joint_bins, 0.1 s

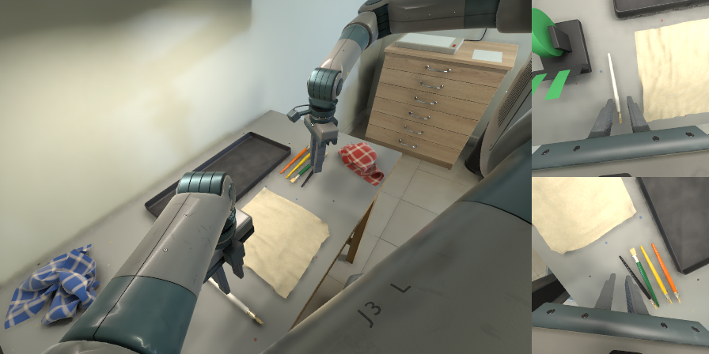R joints 79 21 -105 115 -108 77 46, 468 -35 859, 0 0 -100, 78 -62 0, 23. L joints 64 72 -90 124 68 -74 -125, 429 391 854, 0 0 -100, -1 -100 0, 31. Torso joints 775. Base. Camera 195 531 1378, 48 -56 -67, -79 -61 -5

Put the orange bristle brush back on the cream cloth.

130 131 127 128 129 126 111 51 128 128 128 126 129 128 126 62 128 128 128 128
